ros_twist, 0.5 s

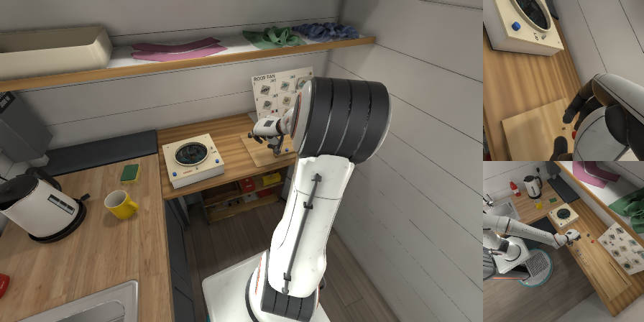R 602 -256 108, 23 -28 -93, 86 50 6, 13, tips 24 42 155, 25 91 157, 9 62 105, -14 57 94, -30 56 84. Camera 15 124 725, 63 -27 -73, -40 -92 0

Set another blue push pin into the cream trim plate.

twist: {linear: {x: -0.013, y: -0.226, z: -0.062}, angular: {x: -0.01, y: 0.00, z: -0.32}}
gripper: {position: 0.012}
thumb: {thumb_x: 0.000, thumb_y: 0.000, thumb_z: 0.000}
index: {index_x: 0.000, index_y: 0.000, index_z: 0.000}
middle: {middle_x: 0.000, middle_y: 0.000, middle_z: 0.000}
ring: {ring_x: 0.000, ring_y: 0.000, ring_z: 0.000}
little: {little_x: 0.000, little_y: 0.000, little_z: 0.000}
